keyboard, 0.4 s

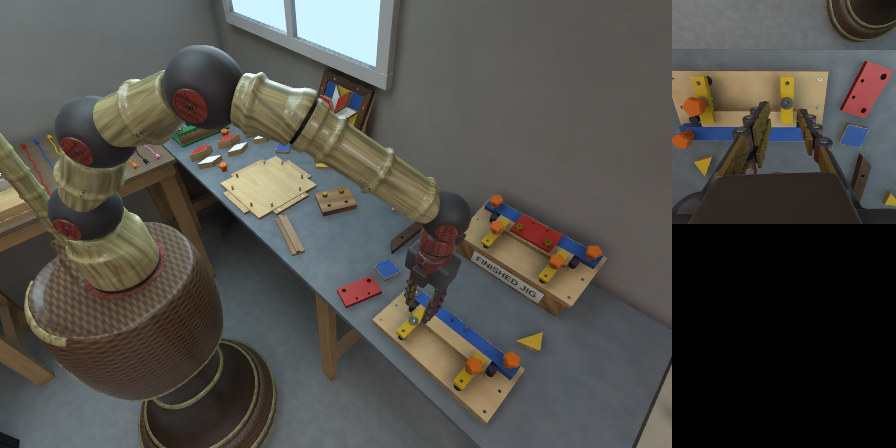R 181 692 427, 1 100 0, -71 0 70, 39. Base. Camera 820, -1 71 70, 100 1 0

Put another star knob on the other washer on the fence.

> a40 r1 w58 q1 z3
